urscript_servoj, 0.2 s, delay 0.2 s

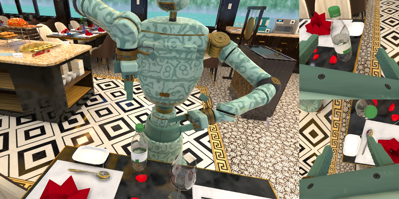R joints 132 21 -121 89 151 -90 148, 507 -110 321, -2 1 -100, 92 39 -2, 66. L joints 57 51 -72 106 136 -26 95, 486 61 190, 25 -93 -26, -93 -16 -33, 110. Torso joints 312. Camera 1031 45 591, -87 -13 -48, -17 98 5
servoj([2.3094, 0.3602, -2.1205, 1.5541, 2.6349, -1.5735, 2.5893]) # right
rq_move(102) # right
servoj([1.0026, 0.8890, -1.2622, 1.8557, 2.3734, -0.4571, 1.6613]) # left
rq_move(0) # left
set_torso([0.312])

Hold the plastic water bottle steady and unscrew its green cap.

servoj([2.2289, 0.1972, -2.1849, 1.3813, 2.6363, -1.4716, 2.8037]) # right
servoj([0.4285, 0.6324, -0.8526, 1.7880, 2.4871, -0.2420, 1.3353]) # left
